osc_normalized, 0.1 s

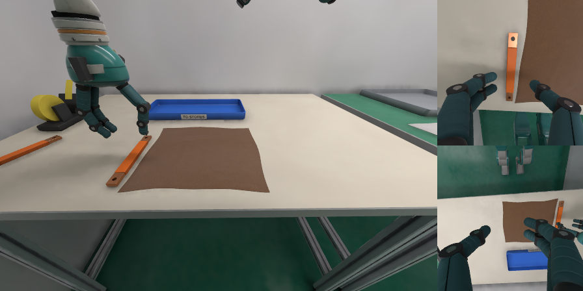R 380 -55 272, 0 0 -100, 0 100 0, 56, tips 0 -42 146, 12 31 147, -12 31 147. L 473 205 78, 1 1 -100, 1 -100 -1, 55, tips 0 42 146, 12 -30 147, -12 -30 147. Base. Head 0 34. Camera 195 0 223, 83 0 -56, 0 -100 0

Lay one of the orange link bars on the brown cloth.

[0.006, -0.052, -0.097, 0.000, 0.000, 0.000, 0.31, 0.000, 0.036, 0.000, 0.000, -0.009, 0.000, 0.000, -0.009, 0.000, 0.000, -0.001, -0.015, 0.000, 0.000, 0.000, 0.33, 0.000, -0.029, 0.000, 0.000, 0.015, 0.000, 0.000, 0.015, 0.000, 0.000, 0.000, 0.000, 0.000, 0.000]
